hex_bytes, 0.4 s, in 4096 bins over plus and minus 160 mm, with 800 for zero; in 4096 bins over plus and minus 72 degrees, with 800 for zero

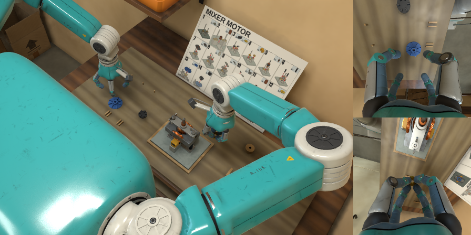R 165 837 491, 0 100 0, 92 -1 38, 10, tips 0 -11 123, 14 0 123, 0 12 122, -12 0 123. L -173 914 722, 0 100 0, 10 0 -100, 64, tips 0 39 123, 39 0 123, 0 -38 123, -39 0 123. Base. Camera 1034, 5 84 54, 100 -6 0

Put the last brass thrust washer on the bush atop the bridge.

B285B261A7FD7F694EFFF8008008008008008008008008008008008008008008008008008007F7800800800800800800800800800800800800800800800
